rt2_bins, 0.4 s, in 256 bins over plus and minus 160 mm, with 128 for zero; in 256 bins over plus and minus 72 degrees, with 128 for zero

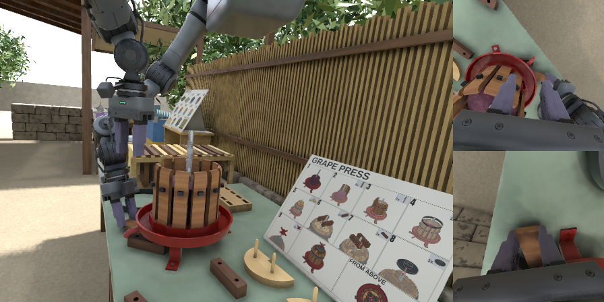R 296 -62 27, -24 26 -94, -72 -69 0, 33. L 285 73 271, 0 0 -100, 77 -64 0, 40. Base. Camera 246 714 396, -29 -94 -18, -96 28 9

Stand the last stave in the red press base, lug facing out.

0 139 119 138 119 120 117 255 128 128 128 128 128 128 147 128 128 128
